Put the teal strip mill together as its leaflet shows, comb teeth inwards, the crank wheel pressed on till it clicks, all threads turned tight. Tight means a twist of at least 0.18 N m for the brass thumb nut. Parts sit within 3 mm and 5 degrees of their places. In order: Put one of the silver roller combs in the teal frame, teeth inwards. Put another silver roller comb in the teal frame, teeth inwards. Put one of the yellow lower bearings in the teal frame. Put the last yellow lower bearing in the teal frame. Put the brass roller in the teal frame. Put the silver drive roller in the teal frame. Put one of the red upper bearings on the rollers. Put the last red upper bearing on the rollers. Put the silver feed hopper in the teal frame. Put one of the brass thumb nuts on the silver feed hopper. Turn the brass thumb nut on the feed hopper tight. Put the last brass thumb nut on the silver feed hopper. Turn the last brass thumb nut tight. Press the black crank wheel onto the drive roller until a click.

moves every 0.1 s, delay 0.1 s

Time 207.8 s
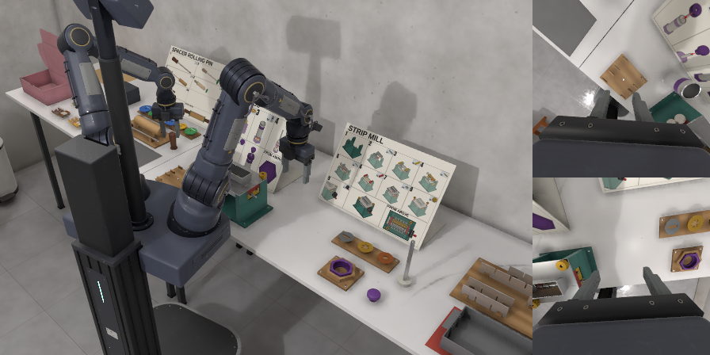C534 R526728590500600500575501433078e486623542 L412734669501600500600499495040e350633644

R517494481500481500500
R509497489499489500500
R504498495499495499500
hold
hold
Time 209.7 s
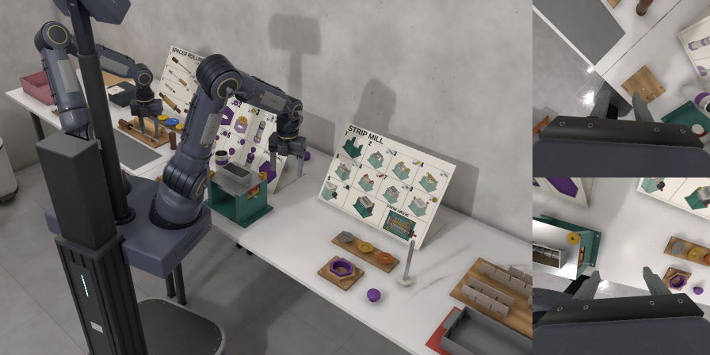C534 R514726597500600500593500464078e470623550 L387734678500600500600500501040e331633649

B496548518
B497538514
B498524508
B499511504
B502506503
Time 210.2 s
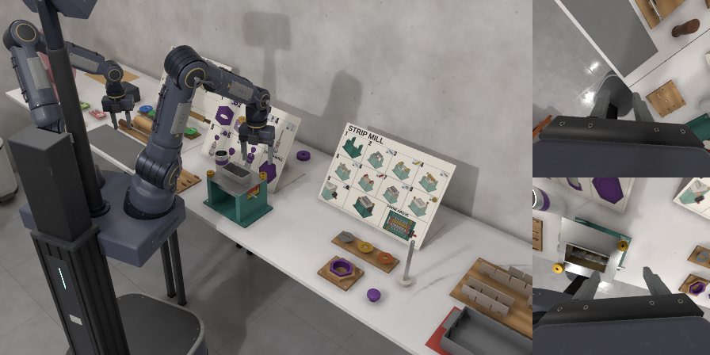C534 R493726612501600500595499469078e450623564 L362734685501600500600499506040e305633654

B506511505
B511519508
B515527512
R497498502500500500500 B519534515
B522541518
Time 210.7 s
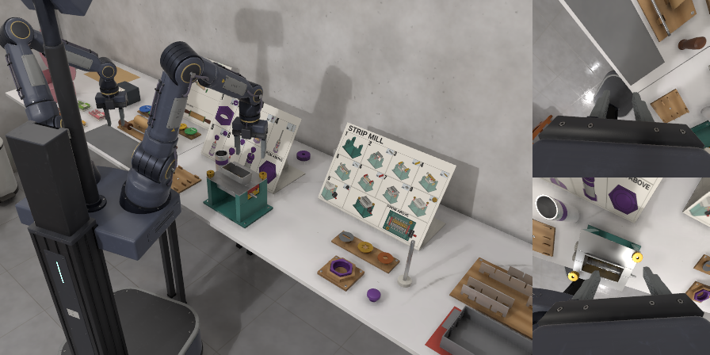C534 R486726624500600500596500472078e444623573 L353734694500600500600500509040e297634660

B524545520
B527550522
B529554524
B531558525
B532561526
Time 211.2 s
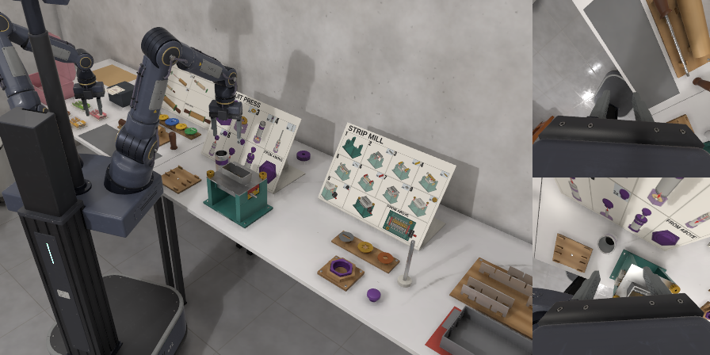C534 R463726658500600500598500480078e426623602 L324734716500600500599500517040e272634677

B532562527
B532561528
B532560527
B531558525
B528554523
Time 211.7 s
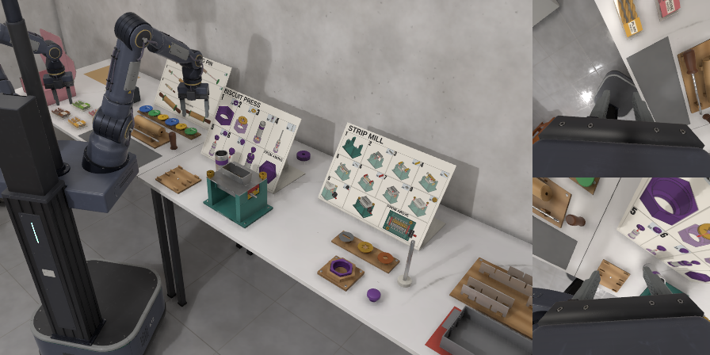C534 R430726697500600500600500490078e399623637 L286734740501600500596500527040e239633696

B526549522
B524544520
B521539517
B518533515
B514526512
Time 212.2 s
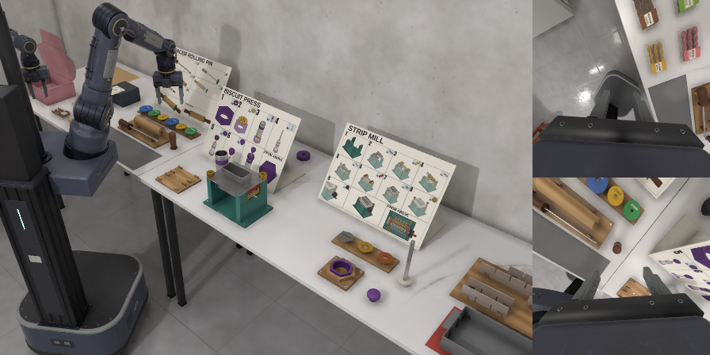C534 R403726723500600500600500498078e376623663 L256734756501600500594499534040e211633708

B510518508
B506510504
B504504502
B510506504
B523512509
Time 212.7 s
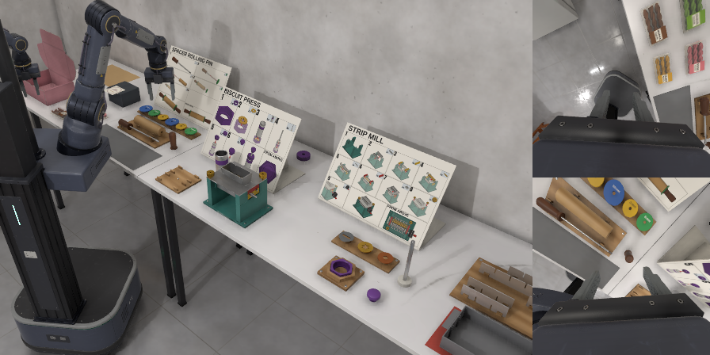C534 R395726731500600500600500500078e368623671 L248734760501600500593499537040e202633712

B535519514
B543524517
B548527519
B548527519
B544525517
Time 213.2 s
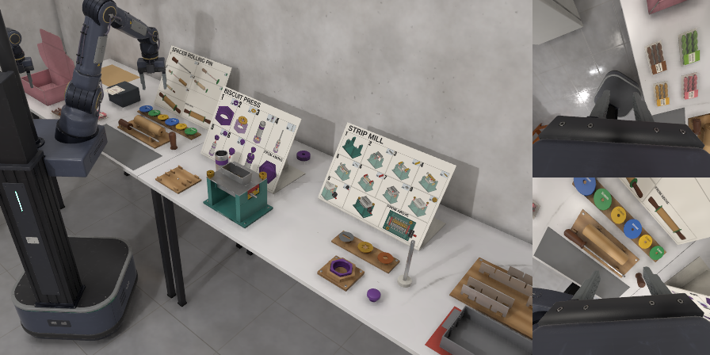C534 R382726757500600500600500506078e358623696 L234734778500600500591500542040e190634728

B535519514
B525513510
B513507505
hold
hold
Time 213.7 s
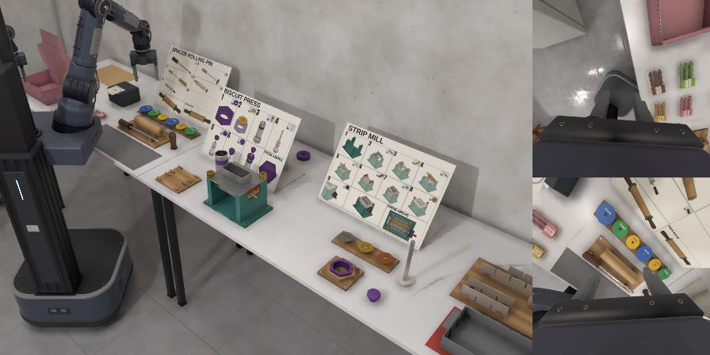C534 R370726779500600500599500510078e349623717 L221734793501600500589499546040e180633741

hold
hold
hold
hold
hold
